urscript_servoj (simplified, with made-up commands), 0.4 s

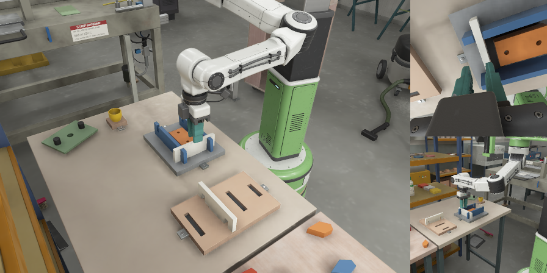R joints -126 77 100 110 -74 -85 6, 470 366 102, 0 0 -100, 15 -99 0, 23. Torso joints 531. Base. Camera 691 1096 681, -26 -75 -61, -95 32 1
servoj([-2.2063, 1.3422, 1.7423, 1.9231, -1.2955, -1.4912, 0.1006])
rq_move(193)
set_torso([0.531])
set_base([0.000, 0.000, 0.0000])

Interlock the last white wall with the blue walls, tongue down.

servoj([-2.1553, 1.3747, 1.7255, 1.7499, -1.3498, -1.4567, 0.5489])
rq_move(158)
